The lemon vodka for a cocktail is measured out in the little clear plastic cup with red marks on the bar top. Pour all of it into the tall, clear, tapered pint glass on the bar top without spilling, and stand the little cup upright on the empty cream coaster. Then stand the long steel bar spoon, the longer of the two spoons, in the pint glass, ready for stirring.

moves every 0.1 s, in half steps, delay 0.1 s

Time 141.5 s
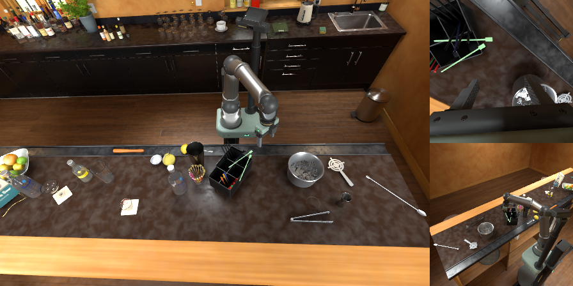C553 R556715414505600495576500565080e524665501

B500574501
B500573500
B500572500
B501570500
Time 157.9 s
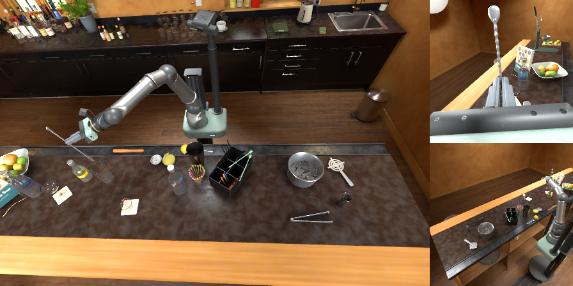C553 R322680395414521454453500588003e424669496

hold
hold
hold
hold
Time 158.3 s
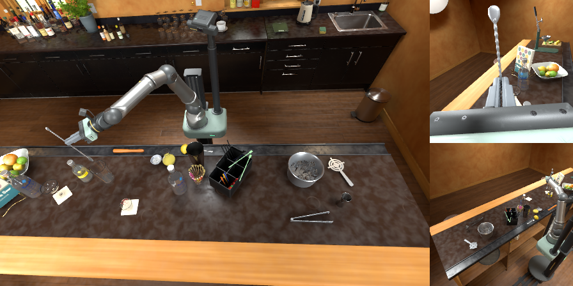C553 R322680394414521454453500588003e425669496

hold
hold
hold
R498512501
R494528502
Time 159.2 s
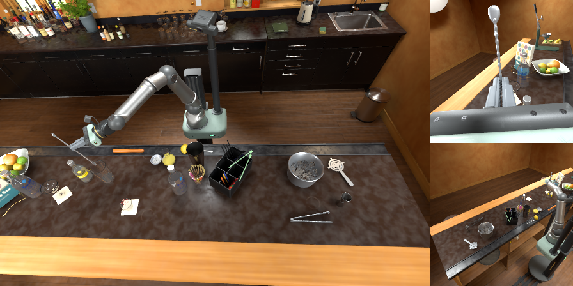C553 R321694395413519454453500588003e425670494

R494566499502502496500
R492566496504502492500
R489568493506500488500
R485568491507500487500
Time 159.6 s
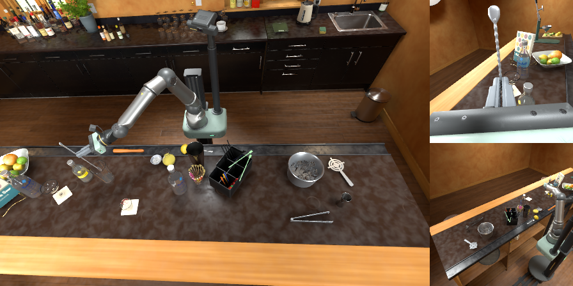C553 R319709394414525455454500589003e423672490

R487568493509500485500
R488566494509500482500
R490558498509500485500
R496548498505498491500
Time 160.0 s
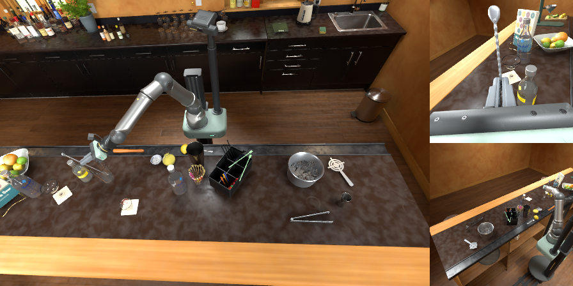C553 R317723393418537457454500589003e419675486

R499538498502500493500
R500526500503500495500
R500520500502500496500
R501516502500500497500
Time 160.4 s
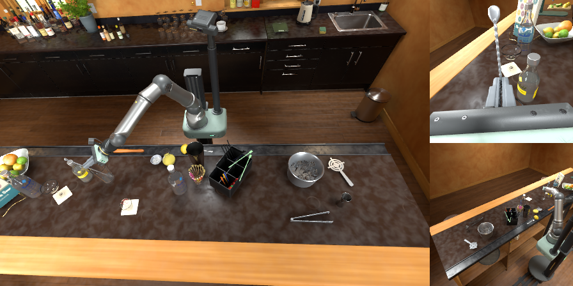C553 R316729393419542458454500589003e417676485

R503510500
hold
R500502500
hold
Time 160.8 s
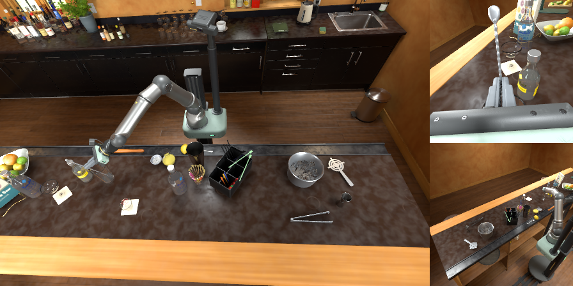C553 R317730393420542458453500589003e417676485

hold
R500502500500500500537
hold
hold
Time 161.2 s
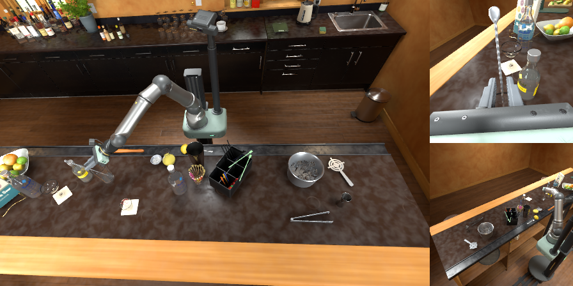C553 R317731393420542458454500589040e417676485

hold
hold
hold
R502498499
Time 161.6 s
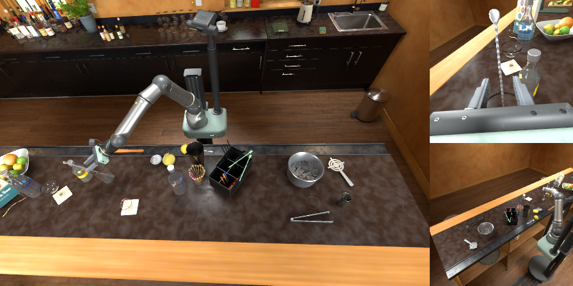C553 R317731393420542458453500589040e417676485

R508494504
R519488511
R536474519
R550462527
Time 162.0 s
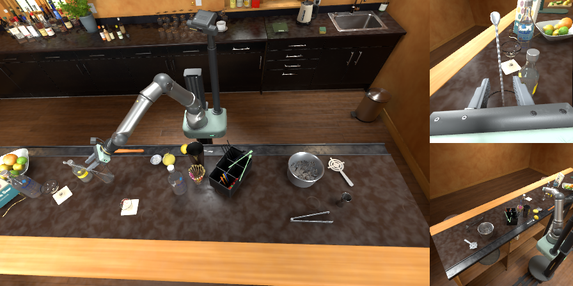C553 R321728395420542458453500589040e420674488

R560448533
R563440534
R557440529
R544446523
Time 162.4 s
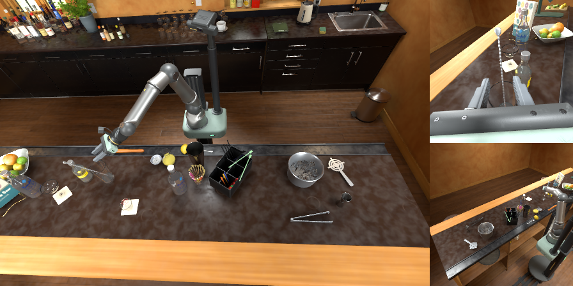C553 R334715402420542457453500588040e429667500

R528460516
R518474509
R508488504
hold
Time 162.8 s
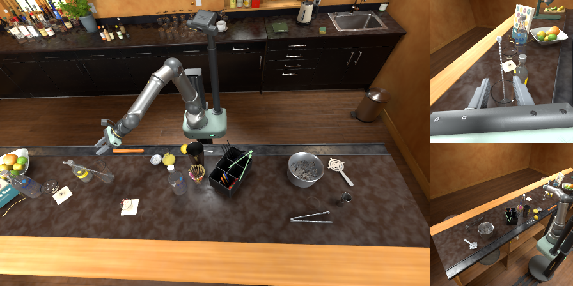C553 R339709405420542458453500589040e432665505

hold
hold
hold
hold
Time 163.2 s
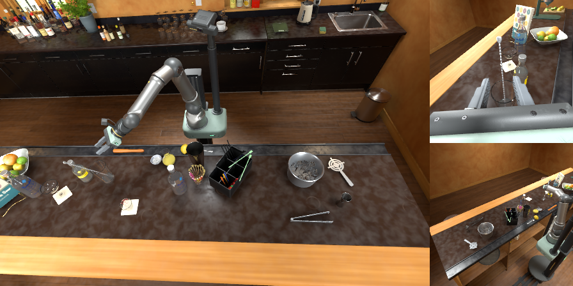C553 R339709405420542458453500589040e432665505

hold
hold
hold
hold
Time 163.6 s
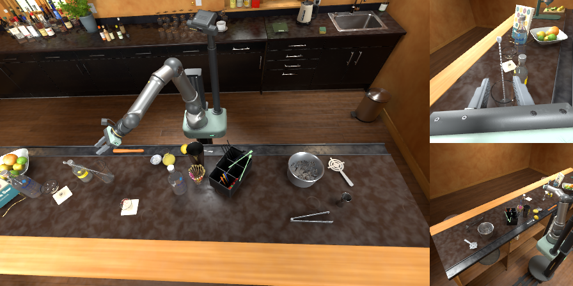C553 R339709405420542458453500589040e432665505

hold
hold
hold
hold
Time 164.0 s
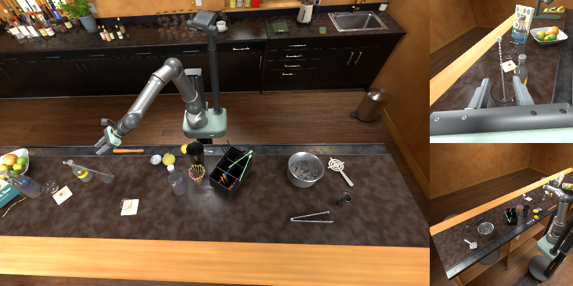C553 R339709405420542458453500589040e432665505

hold
hold
hold
hold
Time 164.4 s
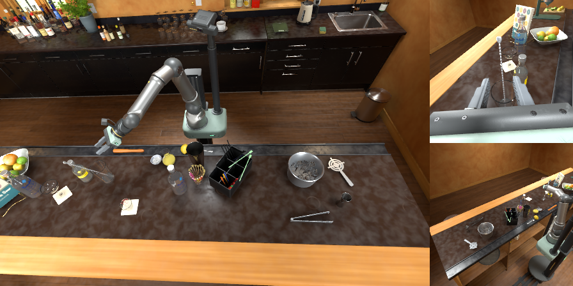C553 R339709405420542458453500589040e432665505

done
